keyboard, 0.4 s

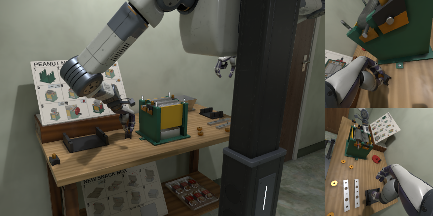R 336 213 1392, -1 100 0, -100 -1 5, 39, tips 15 20 124, 23 73 125, 6 73 125, -10 41 66, -22 39 59. L -157 447 1162, 0 100 0, -47 0 -88, 3, tips 16 -38 123, 24 -60 125, 6 -53 123, -10 -40 61, -21 -40 56. Base. Camera 1261, 0 28 96, 100 -1 0

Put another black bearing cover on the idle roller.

L> r26 x3 thumb 0 6 3 index 0 -2 1 middle 0 -4 2 ring 0 0 -3 little -1 -1 -3
